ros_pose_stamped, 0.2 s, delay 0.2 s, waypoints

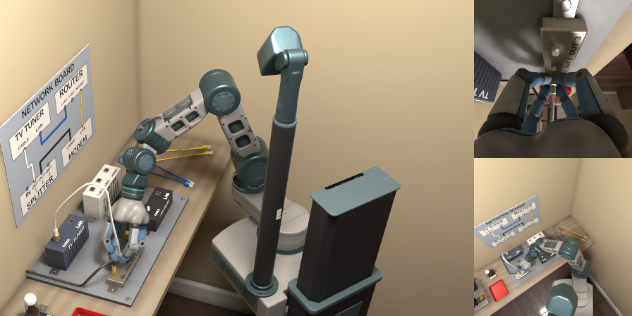R 191 451 63, -40 43 -81, -91 -7 41, 14, tips 0 -17 157, 17 0 158, 0 16 158, -16 0 158. Base. Camera -910 912 1312, 64 -47 -61, -55 -83 7
pose: {position: {x: 0.1909, y: 0.4511, z: 0.0628}, orientation: {x: -0.662, y: 0.684, z: 0.308, w: 0.007}}
gripper: {position: 0.0144}
thumb: {thumb_x: 0.0000, thumb_y: -0.0172, thumb_z: 0.1575}
index: {index_x: 0.0169, index_y: 0.0000, index_z: 0.1578}
middle: {middle_x: 0.0000, middle_y: 0.0162, middle_z: 0.1580}
ring: {ring_x: -0.0159, ring_y: 0.0000, ring_z: 0.1576}
base: {forward: 0.0000, left: 0.0000, turn_left: 0.000}

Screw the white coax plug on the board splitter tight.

pose: {position: {x: 0.1872, y: 0.4504, z: 0.0612}, orientation: {x: -0.383, y: 0.872, z: 0.283, w: 0.111}}
gripper: {position: 0.0000}
thumb: {thumb_x: 0.0000, thumb_y: -0.0017, thumb_z: 0.1498}
index: {index_x: -0.0037, index_y: 0.0000, index_z: 0.1455}
middle: {middle_x: 0.0000, middle_y: -0.0042, middle_z: 0.1447}
ring: {ring_x: 0.0033, ring_y: 0.0000, ring_z: 0.1455}
base: {forward: 0.0000, left: 0.0001, turn_left: 0.001}
